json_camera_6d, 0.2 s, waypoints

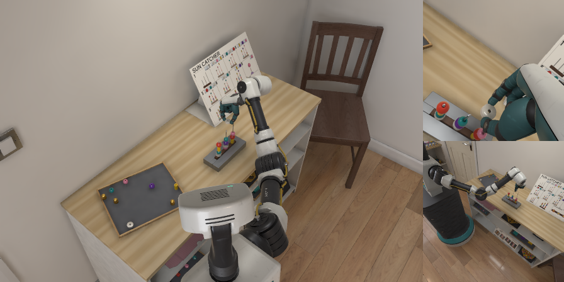R 67 -88 1574, -9 78 63, -83 -41 39, 10, tips 14 28 124, 15 62 126, 7 45 63, -10 43 56, -22 42 51. Base. Camera 2063, 0 -70 -72
{"arm": {"position": [0.067, -0.088, 1.574], "rotation": [-0.556, 0.484, -0.676, -0.827, -0.405, 0.390], "gripper": 0.010, "thumb": [0.014, 0.028, 0.124], "index": [0.015, 0.062, 0.126], "middle": [0.007, 0.045, 0.063], "ring": [-0.010, 0.043, 0.056], "little": [-0.022, 0.042, 0.051]}, "base": [0.000, 0.000, 0.000]}

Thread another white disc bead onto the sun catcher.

{"arm": {"position": [0.089, -0.105, 1.583], "rotation": [-0.561, 0.486, -0.670, -0.823, -0.408, 0.394], "gripper": 0.000, "thumb": [0.016, 0.039, 0.122], "index": [0.017, 0.053, 0.123], "middle": [0.007, 0.045, 0.063], "ring": [-0.010, 0.043, 0.056], "little": [-0.021, 0.041, 0.051]}, "base": [0.000, 0.000, 0.001]}
